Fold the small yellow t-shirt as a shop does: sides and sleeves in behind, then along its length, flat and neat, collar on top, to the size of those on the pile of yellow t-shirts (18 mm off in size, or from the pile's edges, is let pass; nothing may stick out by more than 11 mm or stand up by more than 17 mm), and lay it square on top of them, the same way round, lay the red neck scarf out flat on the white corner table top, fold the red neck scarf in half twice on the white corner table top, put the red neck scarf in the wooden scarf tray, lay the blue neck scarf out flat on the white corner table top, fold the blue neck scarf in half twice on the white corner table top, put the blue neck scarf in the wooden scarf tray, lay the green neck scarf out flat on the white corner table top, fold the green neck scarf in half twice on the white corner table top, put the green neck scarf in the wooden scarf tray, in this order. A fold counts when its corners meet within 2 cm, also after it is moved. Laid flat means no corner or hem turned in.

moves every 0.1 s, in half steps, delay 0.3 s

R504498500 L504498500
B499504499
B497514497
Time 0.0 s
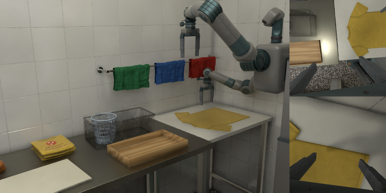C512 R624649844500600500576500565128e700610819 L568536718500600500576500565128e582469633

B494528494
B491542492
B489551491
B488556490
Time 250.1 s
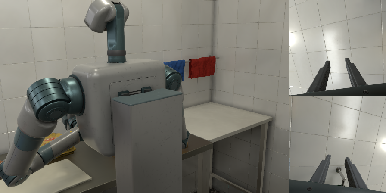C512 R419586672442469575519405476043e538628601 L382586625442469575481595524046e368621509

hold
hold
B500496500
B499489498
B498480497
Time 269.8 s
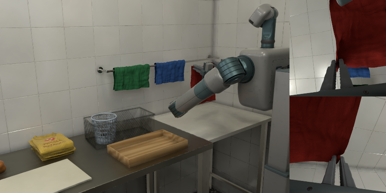C512 R626558803470486594504401487011e716616730 L582558758457486589494599513010e545604659

hold
hold
hold
hold
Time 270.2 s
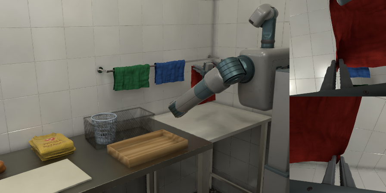C512 R627558803470486594504401487011e716616730 L582558758457486589494599513010e545604659

hold
hold
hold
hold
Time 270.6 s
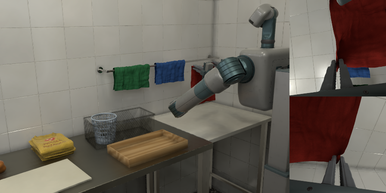C512 R627558803470486594504401487011e716616730 L583558758457486589494599513010e545604659

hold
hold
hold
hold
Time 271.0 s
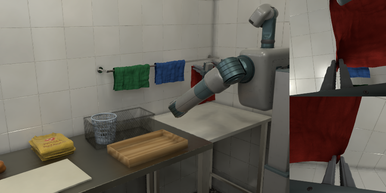C512 R627558803470486594504401487011e716616730 L582558758457486589494599513010e545604659

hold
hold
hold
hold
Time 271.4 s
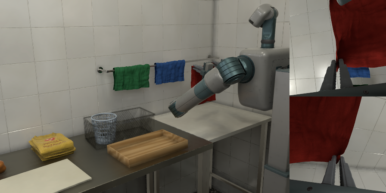C512 R627558803470486594504401487011e716616730 L583558758457486589494599513010e545604659

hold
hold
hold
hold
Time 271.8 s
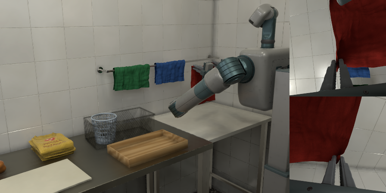C512 R627558803470486594504401487011e716616730 L583558758457486589494599513010e545604659

R498498496 L496500498
R494500497498498498500 L492502499498498498500
R486506499496496496500 L484506503496498496500
R480508502492494495500 L476508506492496495500
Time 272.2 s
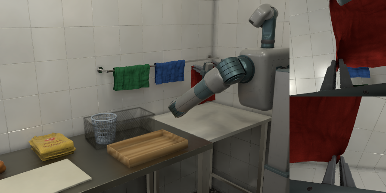C512 R627558803470486594504401487011e716616730 L583558758457486589494599513010e545604659

R472514504490492495500 L467512509489496493500
R468516507487490493500 L461516511487494493500
R462522507485488491500 L453522514485494491500
R458522507483488491500 L447524516485492489500
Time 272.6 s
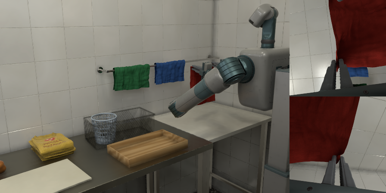C512 R625559803468488594503401489011e715615731 L581559758456488589495599510010e545603659

R454524508481486492500 L443526519483492489500
R453528508479486490500 L441526519481492488500
R451528508479484490500 L440528521481492488500
R449530508479484490500 L438528521481492488500e482480503
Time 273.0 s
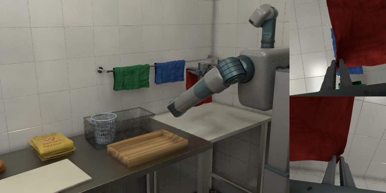C512 R619563805462498592499400498011e714612734 L573563762452499588500600502010e543602659

R449528508479484490500 L438528521481492488500
R448528506479484490500 L437528519481492488500
R450526506479484490500 L439528519481492488500
R454526506481486490500 L443526517481492490500
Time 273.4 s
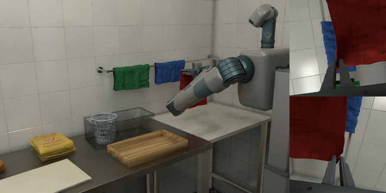C512 R612567807456510589494400508011e711609738 L564567765449510585506600492010e542601659

R458522505483486489500 L447524516483492489500
R462520505485488491500 L453522514483494491500
R468518503485490493500 L461518511487494491500
R472514502488492495500 L467514509489496493500
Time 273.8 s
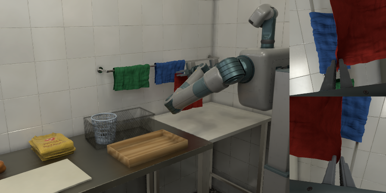C512 R603573809449524583486403519010e707604741 L553573769446524581514597481010e540598660

R480510500492494497500 L474510506492496495500
R488506499494494497500 L484508501
R499512490494496497500 L495512492494498497500
R508520481494498495500 L508520481494500497500
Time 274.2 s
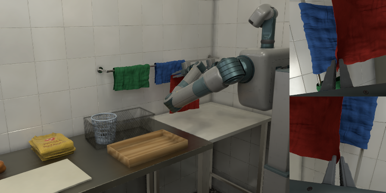C512 R598576810445532577481405526010e704601744 L547576772445532577519595474010e539595661

R518530472492500495500 L518528472492500495500
R523536466491500493500 L523536464491500493500
R527540460489500493500 L525542460489500491500
R528546455489500491500 L529548457489500491500
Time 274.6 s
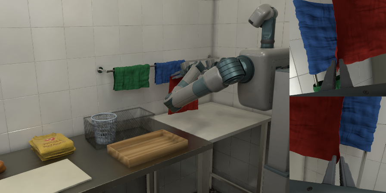C512 R597578809444535575479406528010e704600745 L546578772445535575521594471010e539595661

R530554453487500491500 L530552455487500491500
R534558451487500489500 L534560451487498491500
R536562449487500489500 L536562449487498491500
R538566447487500489500 L538566445487500491500
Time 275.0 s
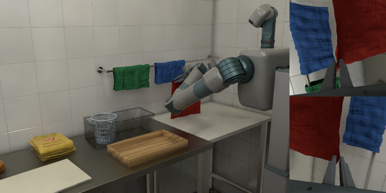C512 R601584804446541573476409533010e708602743 L550584766446542573525591466010e540599659

R539570443487500489500 L539570443487500489500
R539574443487500489500 L539574441485500489500
R541576440485500489500 L541576440485500489500
R541578438485500489500 L543580438485500489500
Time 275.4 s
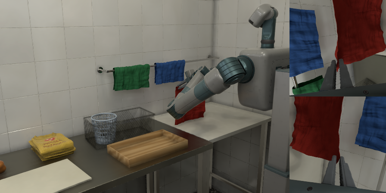C512 R607595796448549570471413540010e713605740 L556594759448549570529587460010e542605656

R545580438485500489500 L545580438485500489500
R545582434485500487500 L545582436485500489500
R547580434483500487500 L545580434483500487500
R547580434483500487500 L544582432483498487500
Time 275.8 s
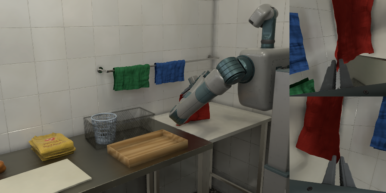C512 R614609786452559565465419547010e720609736 L563609748452559565535581453010e546612651

R547578434485500489500 L546580432485498487500e521538462
R546578432485500489500 L549578434485500489500e521538460
R546576432485500489500 L547576434485500489500
R546574432487500489500e537520459 L546576432485500489500
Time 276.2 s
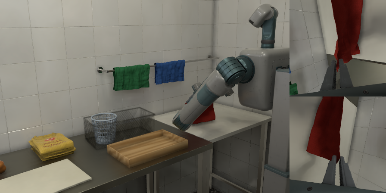C512 R621620777455566560461425553010e727612731 L569620739456566560539575447010e550619645

R547572434487500489500 L546574432487500491500
R547570434487500491500 L547572434487500491500
R545568436487500491500 L545568436487500491500
R543566438487500491500 L543564438487500491500
